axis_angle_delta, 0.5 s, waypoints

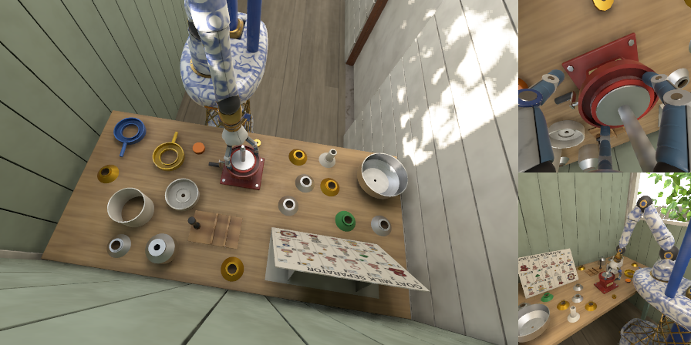R 382 174 112, 17 14 -98, 75 63 22, 121, tips 0 -72 147, 58 35 148, -57 35 148. Base. Camera 800 271 942, -39 0 -92, -16 99 6

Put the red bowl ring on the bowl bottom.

position: 0.0 0.1 1.1; rotation: -0.37 0.86 -0.36 0.1; gripper: 13.2; thumb: 0.0 0.0 0.0; index: 0.7 0.4 -0.1; middle: -0.8 0.4 -0.2
base: 0.0 0.0 0.0
